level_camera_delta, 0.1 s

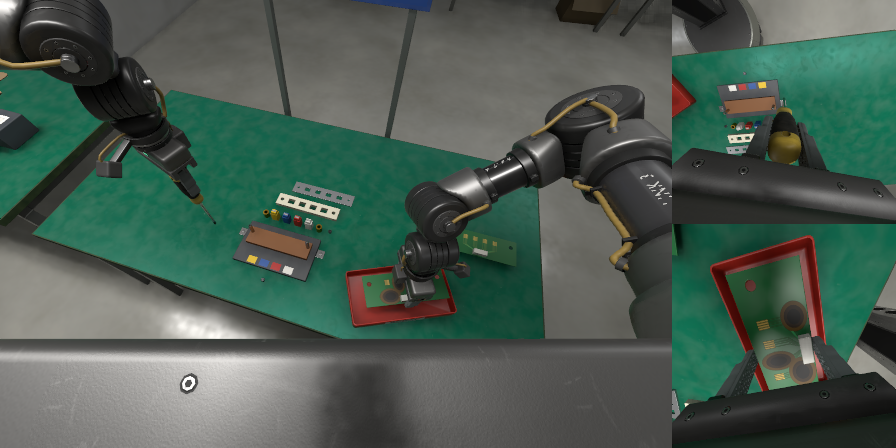R 168 665 211, 0 100 0, 11 0 -99, 76. L -301 455 354, 0 100 -1, -80 0 60, 32. Base. Head 0 60. Camera 1529, 0 87 50, 100 0 0

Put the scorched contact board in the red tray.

R498508500500500500494 L500499499500500500468 B500500500
